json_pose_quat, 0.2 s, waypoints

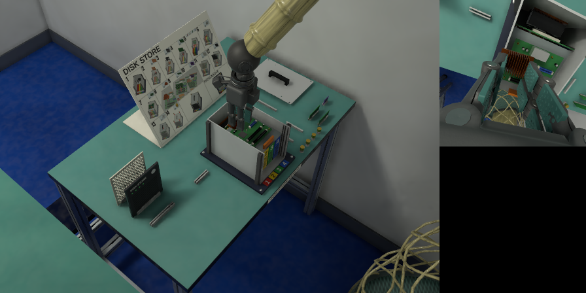R 731 -283 219, 1 0 -100, -48 -88 0, 27. Base. Camera 699 627 1187, 6 -63 -77, -99 -10 0
{"arm": {"position": [0.731, -0.283, 0.219], "rotation": [0.002, -0.969, 0.249, -0.002], "gripper": 0.027}, "base": [0.000, 0.000, 0.000]}

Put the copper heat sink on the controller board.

{"arm": {"position": [0.710, -0.293, 0.190], "rotation": [0.000, -0.957, 0.291, 0.002], "gripper": 0.000}}
